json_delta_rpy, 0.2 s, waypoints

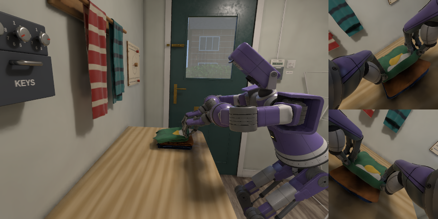R 516 -131 84, 28 7 -96, 95 7 29, 0, tips 13 43 122, 22 57 125, 5 60 126, -12 52 122. L 521 0 84, 27 -15 -95, -94 17 -29, 0, tips 17 -42 123, 16 -58 126, 4 -55 124, -13 -50 122. Base. Camera 610 982 449, 6 -98 -21, -100 -6 2

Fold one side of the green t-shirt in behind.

{"right": {"position": {"x": -1.7, "y": 1.9, "z": -0.5}, "rotation": {"roll": 0.0, "pitch": 0.0, "yaw": 0.5}, "thumb": {"thumb_x": 5.8, "thumb_y": 22.7, "thumb_z": -10.8}, "index": {"index_x": -2.8, "index_y": -15.8, "index_z": -7.2}, "middle": {"middle_x": -0.5, "middle_y": -9.5, "middle_z": -4.8}, "ring": {"ring_x": 0.0, "ring_y": 0.6, "ring_z": -0.1}}, "left": {"position": {"x": -3.5, "y": 1.4, "z": 0.0}, "rotation": {"roll": 0.0, "pitch": 0.0, "yaw": 0.5}, "thumb": {"thumb_x": 1.2, "thumb_y": -24.7, "thumb_z": -11.9}, "index": {"index_x": 3.6, "index_y": 20.1, "index_z": -8.3}, "middle": {"middle_x": 0.5, "middle_y": 7.1, "middle_z": -3.5}, "ring": {"ring_x": 0.0, "ring_y": 0.1, "ring_z": 0.0}}, "base": {"forward": 0.1, "left": 0.0, "turn_left": 0.0}}
